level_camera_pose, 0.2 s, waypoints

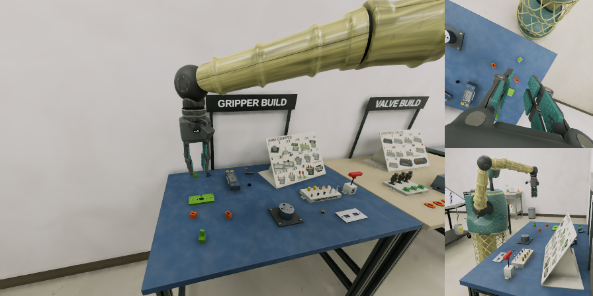R -77 228 404, -1 100 0, -95 -1 -32, 32. Base. Camera 560, 0 39 92, 100 0 0
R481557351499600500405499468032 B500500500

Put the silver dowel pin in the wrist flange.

R494562356500600500411500454026
